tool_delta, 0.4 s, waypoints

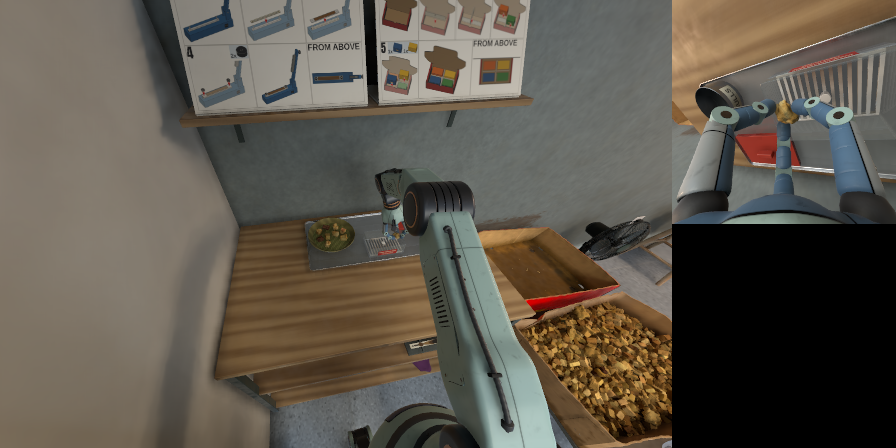R 246 661 621, 28 96 -7, -75 26 61, 22, tips 0 -19 146, 16 9 147, -17 9 147. Base. Camera 747, 0 70 72, 100 0 0

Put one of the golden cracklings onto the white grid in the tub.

R507511544500500500485t500505498i493497497m507496497 B500500500
